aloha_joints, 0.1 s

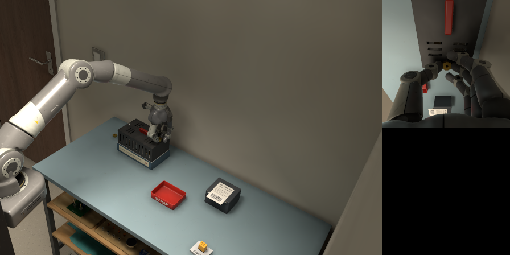R joints 10 57 -24 65 3 73 -40, 709 -276 160, 2 -1 -100, 96 -27 2, 18, tips 0 -19 175, 30 10 176, 0 21 178, -30 9 176. Torso joints 873. Base. Camera -629 -861 1272, 77 25 -58, 37 -93 9
[0.178, 0.989, -0.428, 1.129, 0.049, 1.278, -0.700, 0.12, 0.000, -0.019, 0.175, 0.030, 0.010, 0.176, 0.000, 0.021, 0.178, -0.030, 0.009, 0.176, 0.873, 0.000, 0.000, 0.000]

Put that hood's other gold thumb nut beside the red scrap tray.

[0.243, 0.975, -0.309, 1.119, -0.052, 1.265, -1.105, 0.02, 0.000, -0.011, 0.172, 0.030, 0.011, 0.176, 0.000, 0.012, 0.175, -0.030, 0.010, 0.176, 0.873, 0.000, 0.000, 0.000]
